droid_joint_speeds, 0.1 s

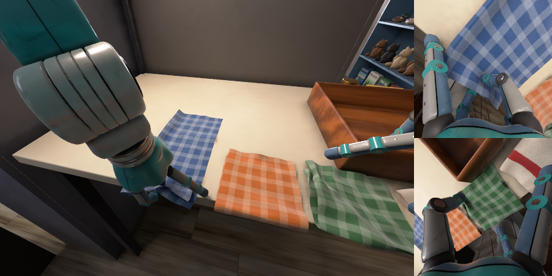R joints 107 49 -128 137 -130 52 123, 356 -202 109, 34 0 -94, -94 0 -34, 79, tips 0 -47 123, 96 0 108, 0 46 123, -96 0 109. L joints 90 34 -123 127 -135 57 130, 314 152 9, 23 0 -97, 97 3 23, 0, tips 0 1 120, 86 0 117, 0 -12 120, -86 0 117. Torso joints 527. Base. Head 14 40. Camera 158 21 281, 74 19 -65, 25 -97 0

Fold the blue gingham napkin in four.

[0.00, 0.00, 0.00, 0.00, 0.00, 0.00, 0.00, 0.37, 0.000, 0.000, 0.000, 0.000, 0.000, 0.000, 0.000, 0.000, 0.000, 0.000, 0.000, 0.000, -0.01, -0.01, 0.01, 0.02, -0.01, 0.03, 0.02, 1.00, 0.000, 0.000, 0.000, 0.000, 0.000, 0.000, 0.000, 0.000, 0.000, 0.000, 0.000, 0.000, 0.000, 0.000, 0.000, 0.00, 0.00, 0.00]
